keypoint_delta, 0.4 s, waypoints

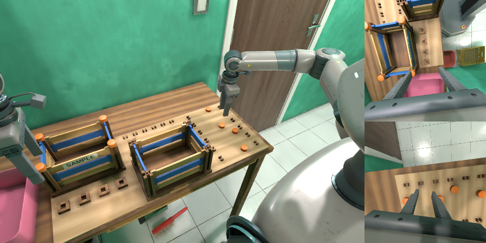R 209 655 790, 0 100 0, 21 0 -98, 43. L -387 475 337, 0 100 0, 46 0 -89, 90. Camera 713, 1 68 73, 100 -1 0

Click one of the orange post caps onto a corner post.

R482500413501500499501499499 L500500500
